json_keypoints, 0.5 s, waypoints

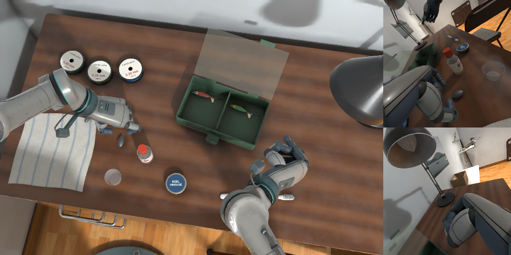R 612 -326 896, 85 23 -47, 21 -97 -9, 0, tips 22 45 80, 18 50 119, 6 36 86, -9 32 78, -20 32 71. L 554 73 760, -13 -3 -99, -26 97 0, 15, tips 17 -24 104, 17 -72 105, 6 -37 87, -9 -31 78, -19 -32 70. Camera 329 -195 1721, 29 9 -95, 29 -96 -1
{"right": {"points": [509.4, -353.2, 951.6, 609.9, -316.1, 896.5, 614.0, -335.6, 894.7], "thumb": [21.6, 44.8, 79.9], "index": [17.7, 49.5, 119.2], "middle": [6.3, 36.4, 86.4], "ring": [-8.8, 31.5, 77.8], "little": [-19.5, 32.3, 70.6]}, "left": {"points": [568.8, 76.4, 879.0, 549.0, 89.9, 760.1, 558.1, 55.8, 759.9], "thumb": [16.8, -23.8, 104.1], "index": [17.0, -71.6, 105.1], "middle": [6.2, -36.6, 87.0], "ring": [-8.8, -31.3, 78.3], "little": [-18.6, -32.3, 70.5]}}

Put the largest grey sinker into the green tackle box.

{"right": {"points": [509.0, -353.8, 951.6, 609.5, -316.6, 896.7, 613.7, -336.1, 894.8], "thumb": [21.0, 44.8, 79.8], "index": [17.6, 49.1, 119.4], "middle": [6.2, 36.4, 87.3], "ring": [-8.7, 30.8, 77.8], "little": [-19.3, 32.1, 71.1]}, "left": {"points": [554.7, 74.6, 854.8, 534.9, 88.4, 735.9, 544.2, 53.8, 735.8], "thumb": [16.7, -23.6, 104.1], "index": [16.7, -72.3, 105.5], "middle": [6.2, -36.7, 87.2], "ring": [-8.8, -31.2, 77.9], "little": [-18.2, -32.4, 70.9]}}
